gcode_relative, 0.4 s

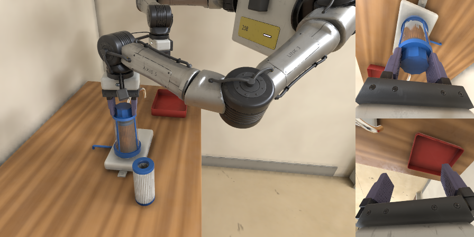R 409 -122 223, 0 0 -100, 0 -100 0, 94. L 587 96 189, 0 0 -100, 95 -32 0, 49. Base. Camera 673 683 529, -34 -77 -54, -93 38 4

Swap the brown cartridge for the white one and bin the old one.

T2 G91 G1 X-0.1 Y-0.2 Z3.8 A0.0 B0.1 C15.9 S38.7
